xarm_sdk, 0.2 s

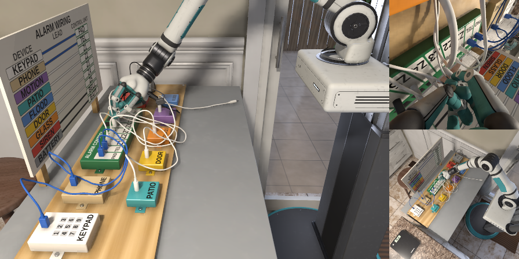R 754 71 936, 57 56 -61, 71 5 71, 16, tips 0 32 88, 6 -4 143, -6 -9 126, -6 2 142, 18 4 103. Base. Camera 459 944 1377, 4 -87 -49, -100 -4 -1
arm.set_servo_cartesian([754.5, 71.3, 936.2, 130.6, -21.5, 116.9])
arm.set_gripper_position(88)
arm.move_thumb(0.0, 32.1, 87.6)
arm.move_index(5.9, -3.7, 142.9)
arm.move_middle(-5.6, -9.0, 126.4)
arm.move_ring(-5.7, 1.7, 142.0)
arm.move_little(18.1, 4.4, 103.1)
base.move(0.0, 0.0, 0.0)

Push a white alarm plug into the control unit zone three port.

arm.set_servo_cartesian([755.4, 71.9, 933.3, 130.6, -21.5, 117.0])
arm.set_gripper_position(117)
arm.move_thumb(0.0, 27.8, 100.1)
arm.move_index(-7.7, 2.5, 132.1)
arm.move_middle(-12.3, -17.1, 112.4)
arm.move_ring(5.3, -5.6, 133.1)
arm.move_little(19.8, 6.4, 93.3)
